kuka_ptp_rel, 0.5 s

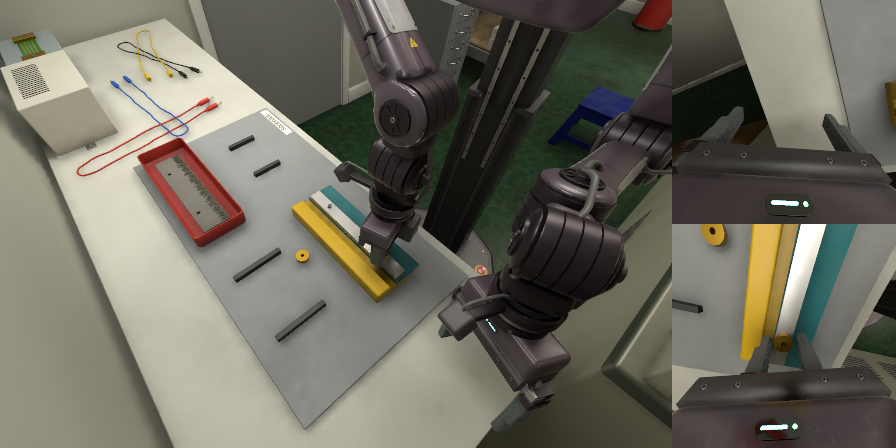R joints 93 -4 -130 80 -50 9 -103, 448 28 58, 0 0 -100, -99 -16 0, 35. L joints 11 6 -10 98 20 -93 -45, 549 236 111, 26 8 -96, -53 -82 -21, 110. Torso joints 833. Base. Camera 734 173 554, -44 -40 -80, -66 75 -1

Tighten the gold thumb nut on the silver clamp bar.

R: PTP_REL {A1 0.11, A2 -0.18, A3 -0.11, A4 -0.10, A5 0.02, A6 0.20, A7 -0.67}
R: GRIP(0.0)
L: PTP_REL {A1 0.03, A2 0.02, A3 0.00, A4 0.06, A5 -0.01, A6 -0.09, A7 0.01}
